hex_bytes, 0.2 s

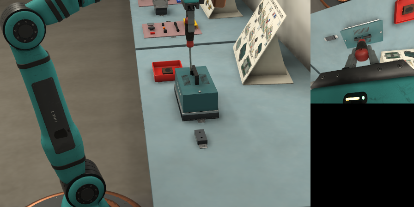R 90 496 1603, 1 100 0, -7 0 100, 31. Base. Camera 782, -2 43 90, 100 5 0

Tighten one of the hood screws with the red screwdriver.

7EB7C56AF8088127AACD7800800800
